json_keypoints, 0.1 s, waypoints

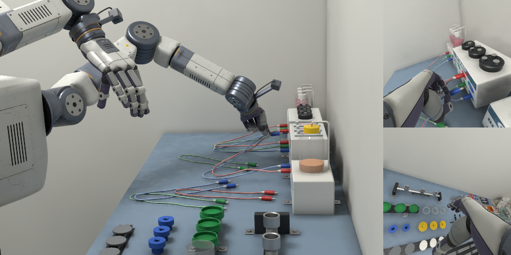R 444 76 345, 0 0 -100, 100 0 0, 96, tips 15 -12 123, 21 106 124, 4 106 125, -13 107 122, -28 104 102. L 311 815 81, 26 26 -93, 60 -80 -6, 0, tips 17 -37 106, 19 -53 108, 7 -44 67, -10 -41 59, -21 -40 53. Base. Camera 1346 -791 614, -62 74 -25, 77 63 -5
{"right": {"points": [444.5, 76.5, 464.9, 386.4, 76.5, 344.9, 502.4, 76.5, 344.9], "thumb": [14.9, -12.0, 123.1], "index": [21.1, 105.6, 124.2], "middle": [3.9, 106.3, 125.3], "ring": [-12.5, 106.7, 121.6], "little": [-28.1, 104.4, 102.2]}, "left": {"points": [280.2, 783.5, 193.1, 316.8, 807.0, 80.8, 304.8, 822.9, 82.0], "thumb": [17.4, -37.0, 106.5], "index": [19.5, -52.6, 108.0], "middle": [6.8, -43.7, 67.1], "ring": [-9.6, -41.1, 59.1], "little": [-21.4, -40.2, 53.4]}, "base": [0.0, 0.0, 0.000]}

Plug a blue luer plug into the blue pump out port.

{"right": {"points": [444.6, 76.7, 464.8, 386.6, 76.7, 344.8, 502.6, 76.7, 344.8]}, "left": {"points": [293.2, 789.2, 188.4, 329.9, 813.2, 76.2, 317.7, 829.0, 77.5], "thumb": [17.6, -40.8, 104.6], "index": [19.1, -49.2, 106.2], "middle": [6.7, -43.6, 67.5], "ring": [-9.8, -40.7, 59.8], "little": [-21.1, -40.2, 53.2]}}
